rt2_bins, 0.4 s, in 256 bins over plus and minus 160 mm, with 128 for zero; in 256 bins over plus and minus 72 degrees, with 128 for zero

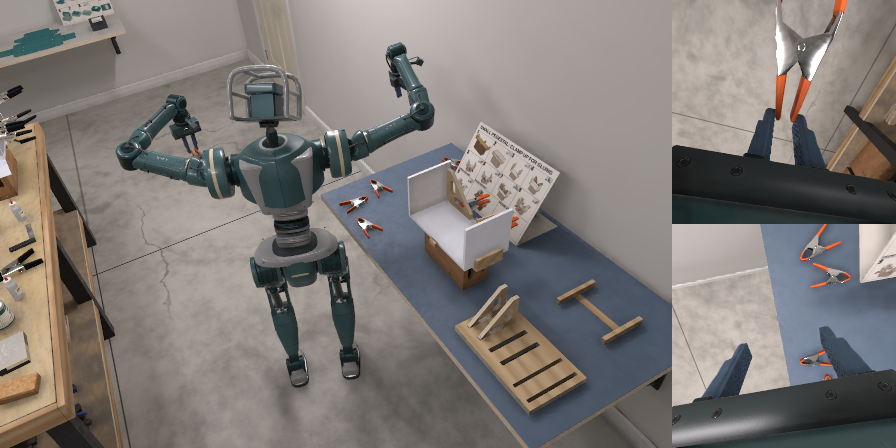R 383 -538 1116, 7 -15 -99, -93 -36 -1, 80. L 405 355 1048, 0 0 -100, -37 93 0, 21. Base. Camera -1530 -101 2163, 76 -3 -65, -14 -98 -12

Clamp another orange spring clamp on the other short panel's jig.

0 105 67 73 123 127 91 71 128 129 129 128 128 126 226 128 128 128
